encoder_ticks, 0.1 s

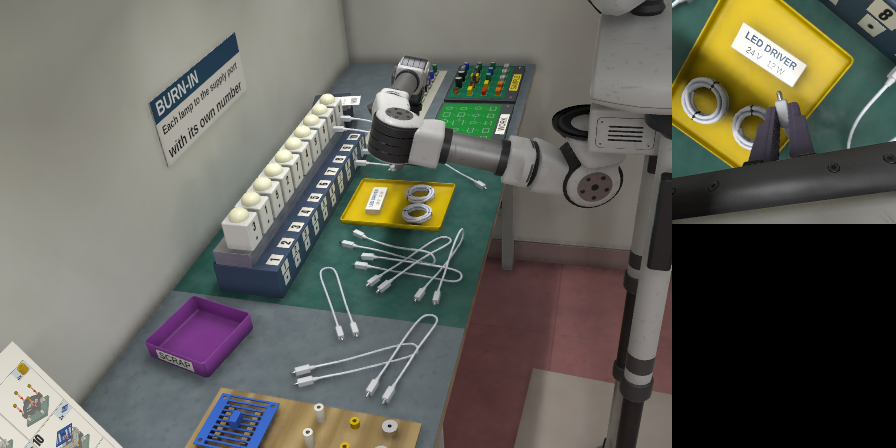R joints -18 106 91 105 87 98 43, 680 -225 82, 19 25 -95, 77 -63 -1, 11. Torso joints 562. Base. Camera 209 1192 926, 35 -75 -56, -93 -34 -13
1838,3254,3089,3248,3037,3163,2543,11,562,0,0,2048

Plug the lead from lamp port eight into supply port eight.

1811,3239,3093,3241,3094,3109,2763,0,562,0,0,2048
